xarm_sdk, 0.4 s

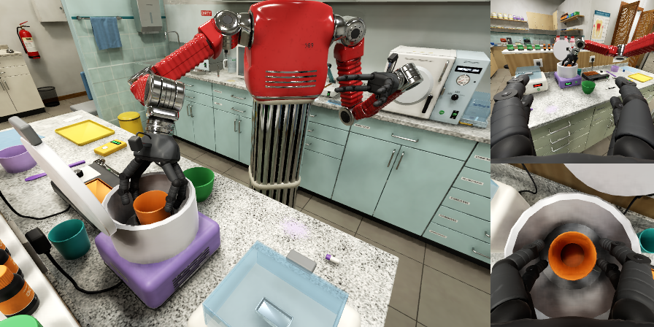R 607 -466 1086, 48 -19 -86, -36 -93 1, 83, tips 19 -50 146, 18 49 147, -18 49 147, -18 -50 146. L 358 128 1246, 33 -94 -7, -94 -33 2, 126, tips 18 74 147, 18 -74 147, -18 -74 147, -18 74 147. Camera 1039 -328 1445, -83 14 -53, 15 99 2
right.set_servo_cartesian([607.2, -465.9, 1086.4, 179.6, -31.0, -20.6])
right.set_gripper_position(563)
right.move_thumb(18.7, -50.1, 146.3)
right.move_index(18.4, 49.4, 146.7)
right.move_middle(-18.4, 48.6, 146.6)
right.move_ring(-18.4, -50.1, 146.4)
left.set_servo_cartesian([358.2, 128.0, 1246.3, 164.5, -85.8, -55.2])
left.set_gripper_position(850)
left.move_thumb(18.4, 74.0, 146.6)
left.move_index(18.4, -74.1, 146.5)
left.move_middle(-18.4, -74.1, 146.5)
left.move_ring(-18.4, 74.1, 146.5)

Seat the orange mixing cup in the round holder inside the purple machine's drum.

right.set_servo_cartesian([588.8, -459.7, 1157.0, 179.7, -32.7, -20.7])
right.set_gripper_position(779)
right.move_thumb(18.7, -67.0, 147.4)
right.move_index(18.4, 67.9, 146.9)
right.move_middle(-18.4, 67.8, 146.7)
right.move_ring(-18.4, -68.7, 146.6)
left.set_servo_cartesian([357.8, 128.0, 1246.5, 165.0, -85.8, -55.7])
